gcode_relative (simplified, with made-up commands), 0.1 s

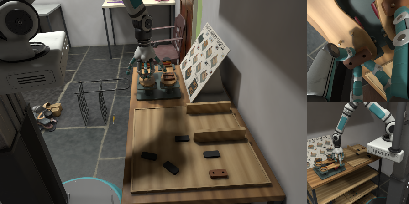R 484 239 915, 0 0 -100, -19 -98 0, 25, tips 0 -21 146, 94 -30 143, 12 17 146, -12 16 146, -89 -29 145. Base. Camera 297 -762 1442, 17 81 -56, 97 -24 -4

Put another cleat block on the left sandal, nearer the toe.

G91 G1 X0.1 Y0.3 Z-3.7 A0.0 B0.0 C0.0 S10.7
